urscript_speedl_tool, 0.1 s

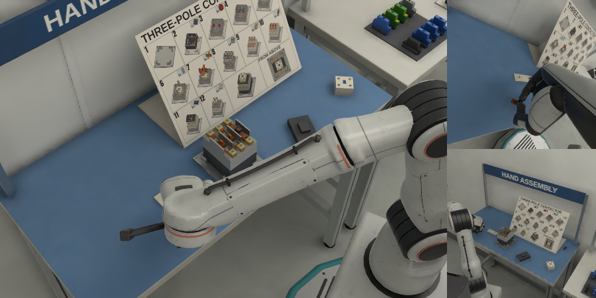R -98 1079 628, 0 100 0, -14 0 99, 0, tips 24 51 155, 26 78 157, 10 64 89, -15 61 79, -32 60 72. Base. Camera 1115, 0 79 62, 100 0 0

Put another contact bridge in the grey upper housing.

speedl(in_tool([-0.039, 0.061, -0.195, 0.00, -0.01, 0.35]), a=5)
rq_move(254)
set_thumb([0.000, 0.000, 0.000])
set_index([0.000, 0.000, 0.000])
set_middle([0.000, 0.000, 0.000])
set_ring([0.000, 0.000, 0.000])
set_little([0.000, 0.000, 0.000])
set_base([0.000, 0.000, 0.00])
